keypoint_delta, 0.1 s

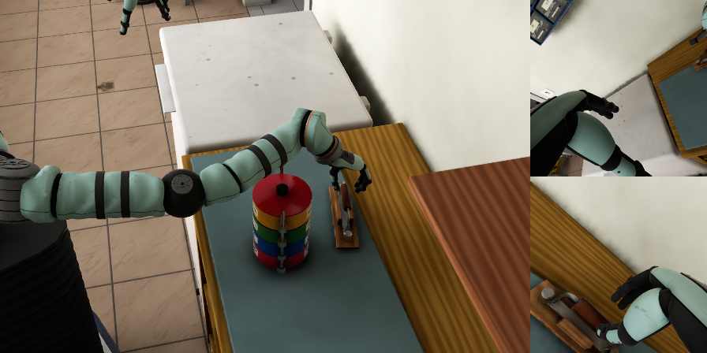R 182 1024 1033, 0 100 0, 100 0 2, 32, tips 13 17 105, 18 61 105, 3 61 105. L -246 715 1197, 0 100 0, -81 0 -59, 81, tips 13 10 103, 18 -89 104, 3 -90 105. Base. Camera 1141, 0 69 72, 100 0 0

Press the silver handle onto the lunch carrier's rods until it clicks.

R499514501501501499501500499t500500500 L500500500 B500500500
